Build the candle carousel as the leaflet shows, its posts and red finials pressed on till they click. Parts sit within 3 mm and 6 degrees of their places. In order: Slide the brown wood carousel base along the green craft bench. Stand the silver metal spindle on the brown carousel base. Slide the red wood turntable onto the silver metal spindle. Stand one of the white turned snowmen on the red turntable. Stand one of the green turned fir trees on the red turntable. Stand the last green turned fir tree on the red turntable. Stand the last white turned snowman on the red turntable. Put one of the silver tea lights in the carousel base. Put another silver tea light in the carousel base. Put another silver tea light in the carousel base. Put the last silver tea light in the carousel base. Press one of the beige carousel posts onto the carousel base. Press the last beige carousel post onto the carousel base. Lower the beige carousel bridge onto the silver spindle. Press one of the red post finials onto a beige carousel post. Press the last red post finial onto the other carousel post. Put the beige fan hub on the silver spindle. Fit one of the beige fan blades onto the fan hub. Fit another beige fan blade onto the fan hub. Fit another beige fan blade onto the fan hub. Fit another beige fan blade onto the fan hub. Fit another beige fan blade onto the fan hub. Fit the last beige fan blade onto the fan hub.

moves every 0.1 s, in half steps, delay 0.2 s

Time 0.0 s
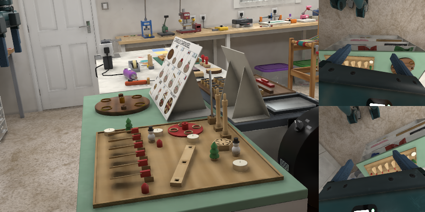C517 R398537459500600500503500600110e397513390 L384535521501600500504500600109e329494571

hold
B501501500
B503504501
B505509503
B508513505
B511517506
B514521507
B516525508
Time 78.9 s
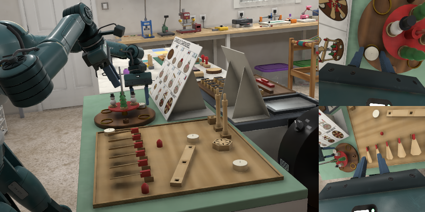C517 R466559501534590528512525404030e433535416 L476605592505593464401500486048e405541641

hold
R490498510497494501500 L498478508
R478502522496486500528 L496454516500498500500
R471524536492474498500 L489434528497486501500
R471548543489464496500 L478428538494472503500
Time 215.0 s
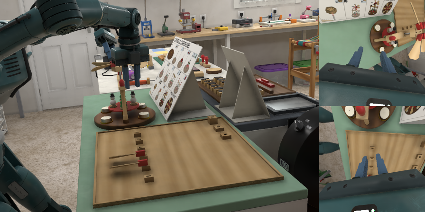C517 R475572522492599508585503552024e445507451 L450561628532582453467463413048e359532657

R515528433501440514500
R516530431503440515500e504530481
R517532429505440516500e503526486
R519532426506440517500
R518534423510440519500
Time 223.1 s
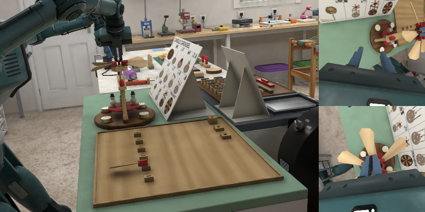C517 R459557582494589546599500513007e441499485 L450561628532582453467463413048e359532657

hold
R500500500500500500514
R500500500500500500504
hold
hold
hold
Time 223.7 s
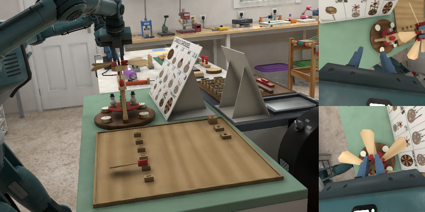C517 R458557582494589545599500513011e441500485 L450561628532582453467463413048e359532657

hold
hold
R503478490
R503460474500502500513e492472477
R506464444497508501500
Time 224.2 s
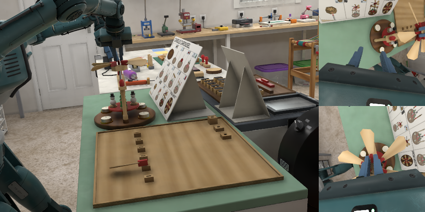C517 R459556582494589545599500513011e441499485 L450561628532582453467463413048e359532657

R509486415496516500500
R511512398494526499500
R510532396492532498500
R511540398492536498500
R512538406492536498500e470462444
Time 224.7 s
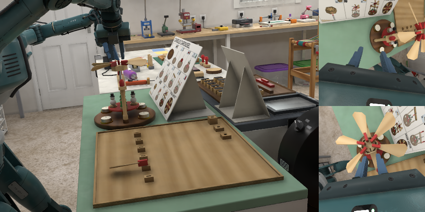C517 R461554560503591542600499495024e438489466 L450561628532582453467463413048e359532657

R511536410493538496500
R510536412496538495500
R510534414496538495500
R510532416497538496500e474482465
R511532419498538495500e482496458
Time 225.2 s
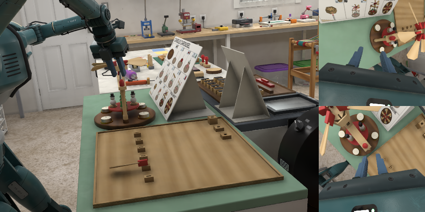C517 R464564535520592534592495461024e429480453 L450561628532582453467463413048e359531657

R511532419499538493500e486502455
R510530421502538492500e489504455
R508530420504538493500e493514450
R509532418505538491500e497528441
R512532417505538491500e502546428
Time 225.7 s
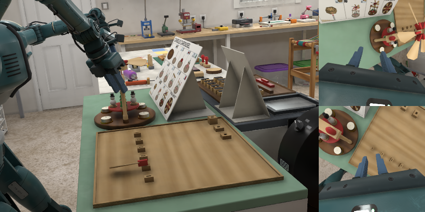C517 R466572513536590525572491431024e425481441 L450561628532582453467463413048e359531657

R511532419506536490500e504568415
R510532416507536488500e498588401
R510532414510536487500e486602398
R510534409511536488500e469610400
R511538403511534488500e447618402
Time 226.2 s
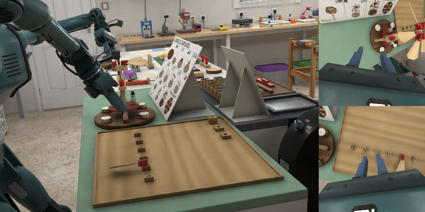C517 R469581491552584517544491411024e424501416 L450561628532582452467463413048e359532657

R513540399512532486500e428616411
R516544401512530486500e420604430
R519546412511524488500e428578453
R523542439507516492500e458548477
R524532470e491524495
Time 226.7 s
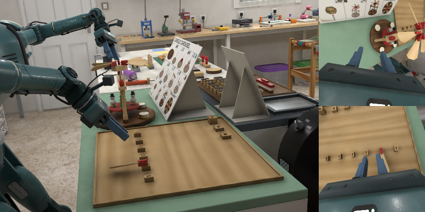C517 R473592466565576510517499401024e406528395 L450561628532582453467463413048e359532657

R514518492e503512502
hold
R500500500
hold
R502504501
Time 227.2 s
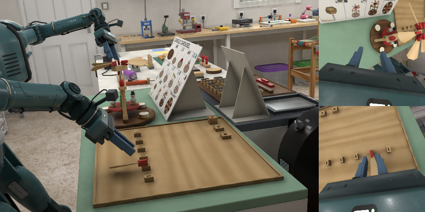C517 R476597462566575509514499401024e404532395 L450561628532582453467463413048e359531657

R511512504
R521522507
R524526507
R522526506
R519522504
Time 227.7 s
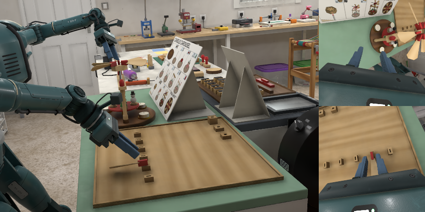C517 R480601463566575509514499401024e409532397 L450561628532582453467463413048e359531657

R517518503
R509510500
hold
R500500500
R500500500500498500476
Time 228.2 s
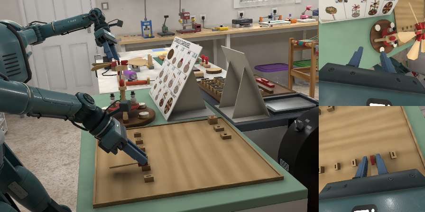C517 R483605463566575509514499401024e412533399 L450561628532582453467463413048e359531657

hold
R500500500500500500500
hold
hold
hold
hold
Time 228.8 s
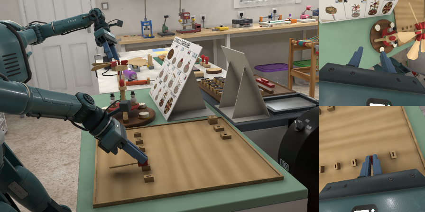C517 R483605463566575509514499401007e412533399 L450561628532582453467463413048e359531657

hold
R500498500
R500492500
R500476500
R499460506
R496444528500492500500
R491438552499484502500
R488440578499476502500
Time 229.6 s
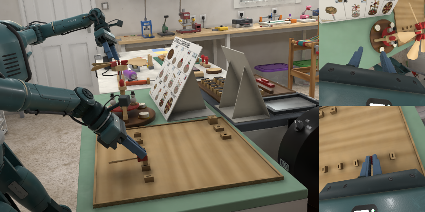C517 R483598464566575510515499401007e411531398 L450561628532582453467463413048e359531657

R484448594499468502500
R483454596499464502500e541470532
R482460593499462502500e537468528
R483462587499462502500e535470531
R483462584501464503500e532470532
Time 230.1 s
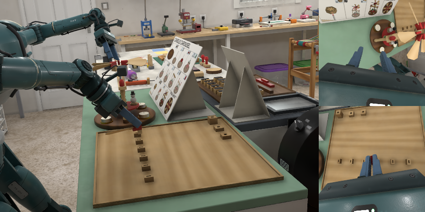C517 R478583489559576528544499410007e421524405 L450561628532582453467463413048e359532657

R483464580501464503500e530472533
R484466578500462500500e530472537
R484466578500462500500
R483466575499464502500
R483468575499464502500
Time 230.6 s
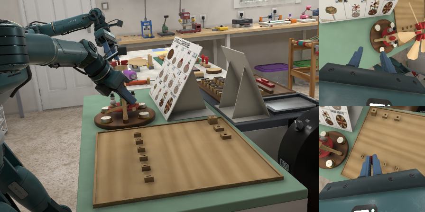C517 R474574509546577544570499428007e429516414 L450561628532582453467463413048e359531657

R483468575499462502500
R483466575499462502500
R482466573498464499500e526480551
R481466574498464499500
R482464577499462502500
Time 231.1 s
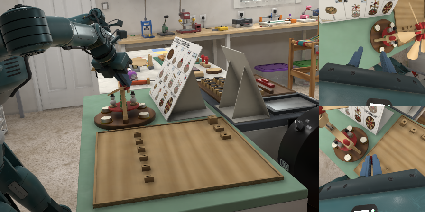C517 R470565529528578556590499456007e437511427 L450561628532582453467463413048e359532657

R481464579499462502500
R479462582498464499500
R479460587498464499500
R479460591500464500500
R479464594500468500500
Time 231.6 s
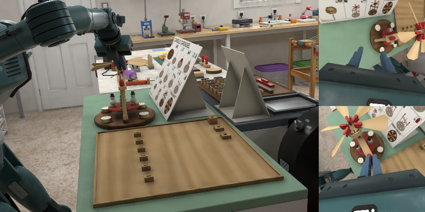C517 R464555551507580560599499489007e445510446 L450561628532582453467463413048e359532657

R481474588498474499500
R487496564498484499500
R494514536
R499514513503498499500
hold
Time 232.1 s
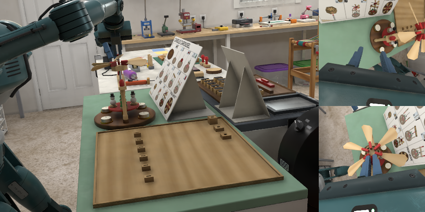C517 R460550572493580559599499513007e448512466 L450561629532582453467463413048e359532657

hold
hold
R498504499
R499510497
R501512498
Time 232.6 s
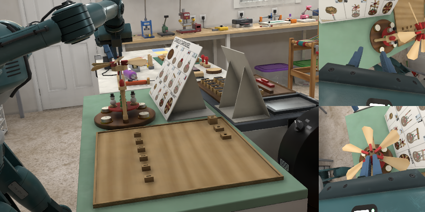C517 R459551573493580560599499513007e449512466 L450561628532582453467463413048e359532657

R503512499e498494499
R500512500e499496502
R499510502
R499508502
hold
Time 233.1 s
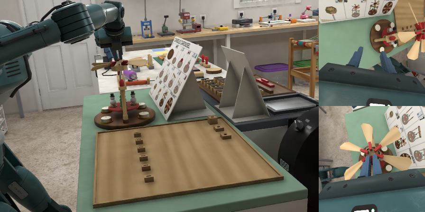C517 R460554572493580560599499513007e449513465 L450561628532582453467463413048e359532657

hold
hold
R502504501502500501500
R503506499503500502500
R501506498505500503500
R501506498505500503500
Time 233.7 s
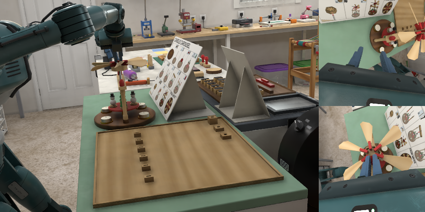C517 R460555572493579561599499513007e449514465 L450561628532582453467463413048e359532657

R502508497505500503500
R502506497
R501504498503500499500
hold
hold
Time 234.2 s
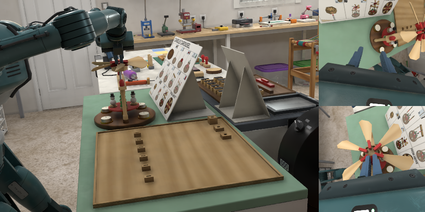C517 R460557572491576564599500513007e449516462 L450561628532582453467463413048e359532657

R500502500499500502500
hold
hold
R500502500500500500514
R500502500500500500504
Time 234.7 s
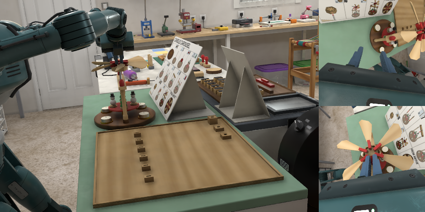C517 R460557572491576564599501513007e450516462 L450561628532582453467463413048e359532657

hold
hold
hold
hold
hold
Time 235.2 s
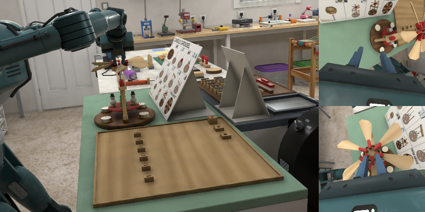C517 R460557571491576564599501513012e450517462 L450561628532582453467463413048e359532657

hold
hold
R501486489
R503470474500500500529
R505456462
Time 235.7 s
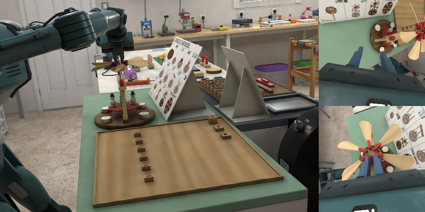C517 R460556571491576564599501513011e449516462 L450561628532582453467463413048e359532657

R506448453
R508440445
R507440438
R507444438
R507456442
